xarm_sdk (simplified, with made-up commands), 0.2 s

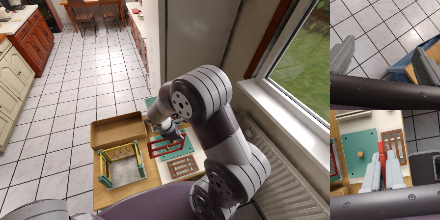R 335 -193 1173, 1 -48 -88, -100 -1 0, 10. L 132 437 1121, 47 49 -73, 72 -69 0, 94. Base. Camera 15 -24 1775, 63 -19 -75, -29 -96 0
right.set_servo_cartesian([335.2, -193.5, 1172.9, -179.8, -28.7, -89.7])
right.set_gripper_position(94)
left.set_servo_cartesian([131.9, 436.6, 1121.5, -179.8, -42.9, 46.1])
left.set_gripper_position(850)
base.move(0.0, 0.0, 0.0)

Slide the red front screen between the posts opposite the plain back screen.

right.set_servo_cartesian([335.2, -192.3, 1173.3, -179.8, -28.6, -89.7])
right.set_gripper_position(3)
left.set_servo_cartesian([131.9, 437.6, 1121.0, -179.9, -42.9, 46.1])
base.move(0.0, 57.6, -0.1)
